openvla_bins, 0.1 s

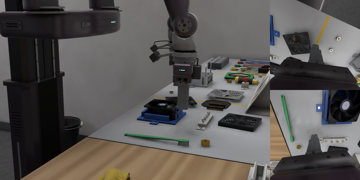R 135 42 988, -1 97 23, 25 -22 94, 0. L 160 -28 1321, 2 97 23, 24 -23 94, 0. Base. Camera 1163, 0 -97 -23

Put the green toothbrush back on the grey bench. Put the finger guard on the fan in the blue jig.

131 124 145 129 121 126 1 128 129 128 128 105 123 0 128 128 128
